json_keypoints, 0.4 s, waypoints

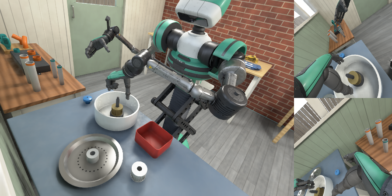R 450 -337 216, 34 86 -38, 87 -45 -23, 96, tips 15 -12 123, 21 106 124, 4 106 125, -13 107 122, -28 104 102. L 496 -18 145, 1 0 -100, -29 96 0, 87, tips 15 4 124, 24 -98 125, 6 -98 126, -10 -40 66, -21 -39 60. Camera 821 488 533, -59 -59 -55, -77 62 16
{"right": {"points": [408.9, -439.7, 262.0, 399.8, -310.8, 229.4, 500.2, -362.5, 203.1], "thumb": [14.9, -12.0, 123.1], "index": [21.1, 105.6, 124.2], "middle": [3.9, 106.3, 125.3], "ring": [-12.6, 106.7, 121.6], "little": [-28.1, 104.3, 102.2]}, "left": {"points": [494.8, -18.0, 265.3, 480.3, 33.7, 145.3, 511.4, -68.9, 145.3], "thumb": [15.3, 4.4, 124.3], "index": [23.9, -97.7, 125.3], "middle": [6.4, -98.0, 125.5], "ring": [-9.8, -40.0, 65.8], "little": [-21.0, -38.8, 59.7]}}

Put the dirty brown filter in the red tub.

{"right": {"points": [409.0, -439.6, 262.0, 399.9, -310.7, 229.4, 500.3, -362.5, 203.0]}, "left": {"points": [496.4, -18.3, 226.7, 484.3, 25.4, 106.7, 510.6, -61.3, 106.7], "thumb": [15.4, -4.5, 124.4], "index": [23.9, -87.2, 125.2], "middle": [6.4, -90.0, 125.5], "ring": [-9.8, -40.0, 65.9], "little": [-20.8, -39.5, 58.8]}}
